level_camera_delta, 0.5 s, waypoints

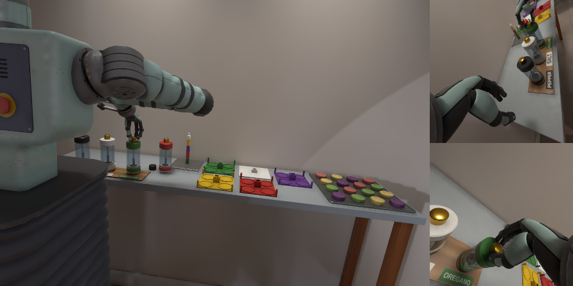R -306 237 939, 0 100 -1, 36 0 93, 26, tips 12 20 104, 20 58 105, 6 59 105. L -678 197 963, 0 100 0, -72 0 -70, 33, tips 13 -17 104, 20 -62 105, 6 -62 105. Base. Camera 1244, 2 24 97, 100 -8 0

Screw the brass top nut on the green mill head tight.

R500500499499415501501t500500500i500501500 L500500500500500500499t500501500i500500500m500499500 B500499500
